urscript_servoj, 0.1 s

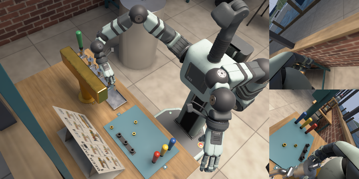R joints 141 29 -22 87 -57 -54 -72, 466 -311 252, 0 9 -100, 11 99 9, 28, tips 13 18 104, 20 59 105, 5 59 105, -8 34 52. L joints 166 4 17 71 73 -47 -13, 499 299 542, 1 0 -100, -66 -75 -1, 81, tips 13 10 103, 18 -89 104, 3 -89 105, -11 -90 102. Torso joints 691. Base. Camera 862 337 1237, -39 -43 -81, -80 60 7
servoj([2.4583, 0.5083, -0.3860, 1.5210, -1.0018, -0.9426, -1.2651]) # right
rq_move(165) # right
set_thumb([0.013, 0.018, 0.104]) # right
set_index([0.020, 0.059, 0.105]) # right
set_middle([0.005, 0.059, 0.105]) # right
set_ring([-0.008, 0.034, 0.052]) # right
servoj([2.8931, 0.0767, 0.2926, 1.2431, 1.2808, -0.8256, -0.2258]) # left
rq_move(0) # left
set_thumb([0.013, 0.010, 0.103]) # left
set_index([0.018, -0.089, 0.104]) # left
set_middle([0.003, -0.089, 0.105]) # left
set_ring([-0.011, -0.090, 0.102]) # left
set_torso([0.691])
set_base([0.000, 0.000, 0.0000])

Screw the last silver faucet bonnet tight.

servoj([2.6331, 0.4159, -0.5192, 1.8352, -0.8042, -0.5410, -1.1519]) # right
rq_move(212) # right
set_thumb([0.014, 0.034, 0.101]) # right
set_index([0.019, 0.052, 0.103]) # right
set_middle([0.005, 0.052, 0.103]) # right
set_ring([-0.008, 0.034, 0.051]) # right
servoj([2.8915, 0.0768, 0.2904, 1.2397, 1.2804, -0.8269, -0.2280]) # left
set_base([0.000, 0.000, 0.0002])
